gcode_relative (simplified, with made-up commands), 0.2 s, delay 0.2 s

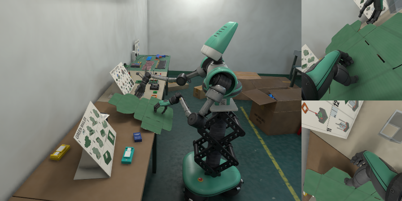R 711 -221 85, 33 90 -29, 27 -38 -88, 56, tips 15 11 125, 21 82 125, 4 82 125, -12 83 122, -28 84 109. L 462 -30 16, 34 0 -94, -94 1 -34, 44, tips 15 -18 124, 21 -76 125, 4 -76 125, -12 -77 122, -27 -79 109. Base. Camera 319 1517 824, 13 -90 -41, -99 -14 0

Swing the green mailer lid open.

T1 G91 G1 X-0.3 Y28.7 Z0.1 A1.2 B-0.7 C0.6 S56.1
T2 G91 G1 X0.0 Y0.0 Z0.0 A0.0 B0.0 C0.0 S44.5
T2 M100 (thumb) 0.2 0.8 -1.2
